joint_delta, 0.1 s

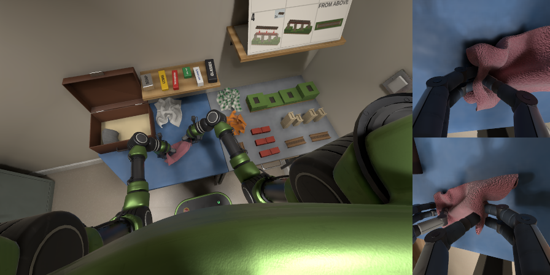R joints -11 0 90 56 -80 91, 465 -19 90, 7 29 -96, 5 -96 -28, 4, tips 0 -9 142, 12 12 146, -12 11 145. L joints -1 -1 83 46 -87 81, 439 120 22, -1 -10 -99, -9 -99 10, 2, tips 0 9 142, 12 -10 145, -12 -10 145. Torso joints 756. Base. Camera 91 -14 939, 40 -10 -91, -24 -97 0

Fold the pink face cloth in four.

R507517481515499490496t500519490i500480491m500483492 L500500499500500499498t500481489i500515493m500516492 B500500500
